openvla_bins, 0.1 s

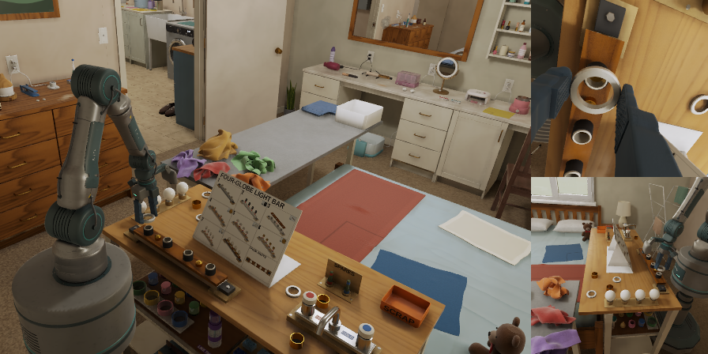R -443 143 1681, 1 84 55, 62 -44 66, 53. Base. Camera 1863, 7 -88 -46

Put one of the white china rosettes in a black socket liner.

128 133 130 128 128 128 129 128 128 128
